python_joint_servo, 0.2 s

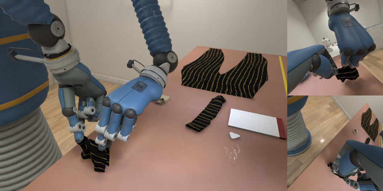R joints 124 2 34 112 -77 -18 -10, 538 -36 120, 23 -38 -90, -6 92 -40, 0, tips 22 62 198, 31 79 199, 11 72 101, -18 69 90. L joints 106 4 16 76 -123 56 53, 634 -27 118, -19 -40 -90, -5 92 -39, 0, tips 27 -72 197, 29 -94 199, 11 -72 101, -19 -69 90. Torso joints 298. Camera 952 -403 521, -42 78 -46, 88 47 0
right.servo_j([2.168, 0.037, 0.598, 1.948, -1.339, -0.314, -0.170])
right.gripper.move(0.000)
right.move_thumb(0.022, 0.062, 0.198)
right.move_index(0.031, 0.079, 0.199)
right.move_middle(0.011, 0.072, 0.101)
right.move_ring(-0.018, 0.069, 0.090)
left.servo_j([1.856, 0.071, 0.281, 1.330, -2.152, 0.985, 0.923])
left.gripper.move(0.000)
left.move_thumb(0.027, -0.072, 0.197)
left.move_index(0.029, -0.094, 0.199)
left.move_middle(0.011, -0.072, 0.101)
left.move_ring(-0.019, -0.069, 0.090)
torso.move(0.298)

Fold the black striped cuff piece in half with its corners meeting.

right.servo_j([2.176, 0.019, 0.623, 1.935, -1.308, -0.394, -0.186])
right.move_thumb(0.028, 0.082, 0.192)
right.move_index(0.034, 0.065, 0.194)
left.servo_j([1.834, 0.100, 0.305, 1.321, -2.141, 1.020, 0.893])
left.move_thumb(0.028, -0.083, 0.193)
left.move_index(0.031, -0.083, 0.195)
left.move_ring(-0.019, -0.068, 0.090)
